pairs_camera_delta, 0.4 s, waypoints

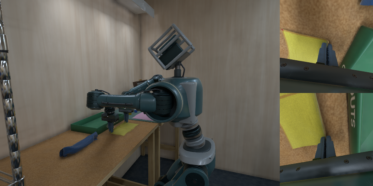R -108 223 1341, 0 99 11, -92 -4 39, 3. L -196 256 1143, 4 98 18, -92 -4 40, 3. Base. Camera 434, -2 -99 -14

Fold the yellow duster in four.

R: position x=+0 y=+3 z=+1 rotation rx=+0.1 ry=+0.0 rz=+0.1 grip=+1 | L: position x=-1 y=+1 z=+1 rotation rx=+0.1 ry=+0.0 rz=+0.2 grip=+3 | base forward=+0 left=+0 turn_left=+0.0
